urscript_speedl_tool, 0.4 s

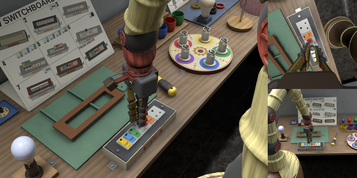R 7 657 582, 0 100 0, 52 0 -86, 15. Camera 1533, -1 68 73, 100 1 0

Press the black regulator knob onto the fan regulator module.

speedl(in_tool([0.000, 0.000, 0.060, 0.00, 0.00, 0.00]), a=5)
rq_move(240)
